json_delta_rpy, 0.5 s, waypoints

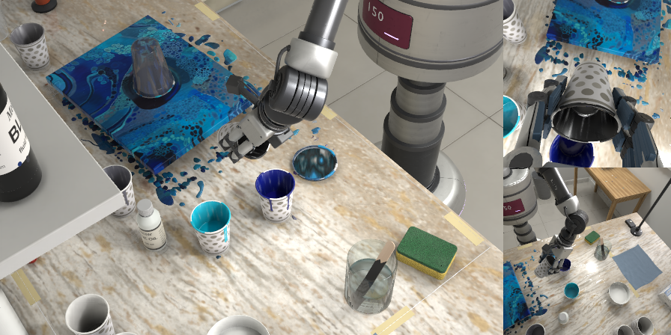R 597 86 157, 7 -54 -84, -99 -11 -1, 64. Camera 1056 825 1133, -34 -54 -77, -80 60 -6

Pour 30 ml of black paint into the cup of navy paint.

{"arm": {"position": {"x": 0.0, "y": -0.6, "z": -0.5}, "rotation": {"roll": -0.2, "pitch": 0.0, "yaw": 0.1}, "grip": 0.48}}
